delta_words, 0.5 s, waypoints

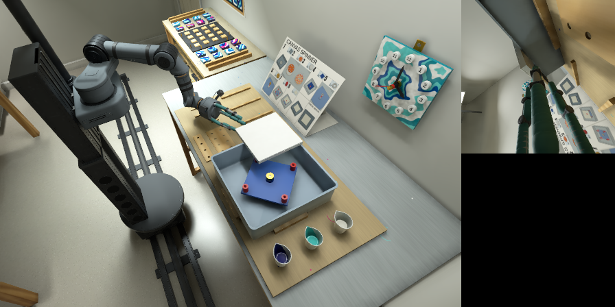R -34 798 823, 78 1 -62, -9 99 -9, 50. Base. Camera 1737, -7 77 63, 100 9 0

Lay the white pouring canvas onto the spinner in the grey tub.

R right 23 up 4 away 8 tipnear 12 cw 8 tipleft 15 B500500500
